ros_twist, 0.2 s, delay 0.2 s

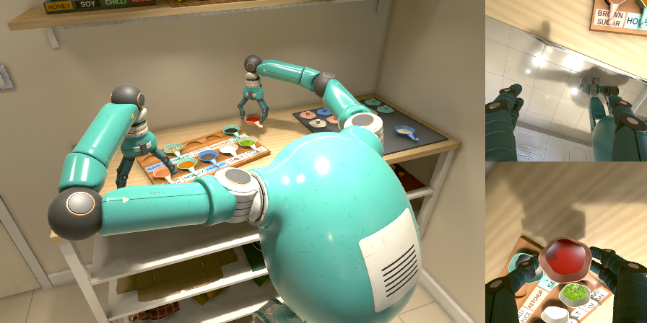R 630 -224 947, 1 1 -100, -82 -57 -2, 70, tips 0 -47 146, 12 41 147, -12 40 147. L 323 358 1056, 1 0 -100, 0 -100 0, 126, tips 0 75 145, 12 -74 147, -12 -74 147. Base. Camera -417 534 1578, 69 -46 -56, -57 -82 -4

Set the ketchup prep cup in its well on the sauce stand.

right_twist: {linear: {x: 0.000, y: 0.000, z: 0.000}, angular: {x: 0.00, y: 0.00, z: 0.00}}
right_gripper: {position: 0.055}
right_thumb: {thumb_x: 0.000, thumb_y: 0.000, thumb_z: 0.000}
right_index: {index_x: 0.000, index_y: 0.000, index_z: 0.000}
right_middle: {middle_x: 0.000, middle_y: 0.000, middle_z: 0.000}
left_twist: {linear: {x: 0.000, y: 0.000, z: 0.000}, angular: {x: 0.00, y: 0.00, z: 0.00}}
left_gripper: {position: 0.126}
left_thumb: {thumb_x: 0.000, thumb_y: 0.000, thumb_z: 0.000}
left_index: {index_x: 0.000, index_y: 0.000, index_z: 0.000}
left_middle: {middle_x: 0.000, middle_y: 0.000, middle_z: 0.000}
cmd_vel: {linear: {x: 0.045, y: 0.111}, angular: {z: 0.20}}
